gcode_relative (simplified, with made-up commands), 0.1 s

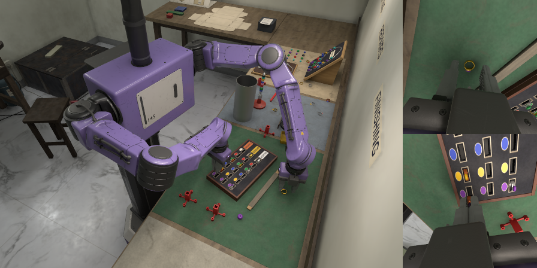R 318 78 76, 0 0 -100, 100 -5 0, 5. L 573 192 49, 0 0 -100, -87 -49 0, 38. Base. Camera 709 -465 930, -47 54 -70, 76 65 -1

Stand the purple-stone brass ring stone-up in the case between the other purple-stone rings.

T1 G91 G1 X0.0 Y0.0 Z0.0 A0.0 B0.0 C0.0 S0.4
